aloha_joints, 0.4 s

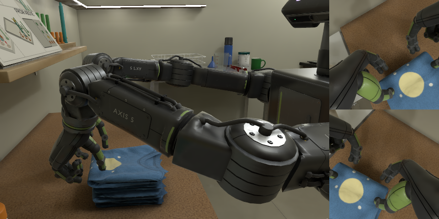R joints 100 16 -87 51 -81 79 -144, 616 -61 898, -39 26 -88, 92 13 -37, 42, tips 15 18 124, 23 75 125, 6 75 125, -10 40 66, -21 39 60. L joints 94 15 -73 53 84 -85 41, 613 48 896, -37 -27 -89, -93 9 36, 42, tips 15 -18 124, 23 -75 125, 6 -75 125, -10 -40 66, -21 -39 59. Torso joints 240. Base. Camera 506 573 1187, -12 -95 -29, -99 13 -2
[1.632, 0.256, -1.268, 0.931, 1.474, -1.477, 0.718, 0.44, 0.015, -0.018, 0.124, 0.023, -0.075, 0.125, 0.006, -0.075, 0.125, -0.010, -0.040, 0.066, -0.021, -0.039, 0.059, 1.740, 0.283, -1.514, 0.889, -1.420, 1.378, -2.507, 0.44, 0.015, 0.018, 0.124, 0.023, 0.075, 0.125, 0.006, 0.075, 0.125, -0.010, 0.040, 0.066, -0.021, 0.039, 0.060, 0.240, 0.000, 0.000, 0.000]

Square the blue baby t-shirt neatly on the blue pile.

[1.629, 0.273, -1.268, 0.968, 1.444, -1.434, 0.728, 0.44, 0.015, -0.018, 0.124, 0.023, -0.076, 0.125, 0.007, -0.075, 0.125, -0.010, -0.040, 0.066, -0.021, -0.040, 0.059, 1.741, 0.302, -1.517, 0.930, -1.449, 1.330, -2.495, 0.44, 0.015, 0.018, 0.124, 0.023, 0.075, 0.125, 0.006, 0.076, 0.125, -0.010, 0.040, 0.066, -0.021, 0.040, 0.059, 0.240, 0.000, 0.000, 0.000]
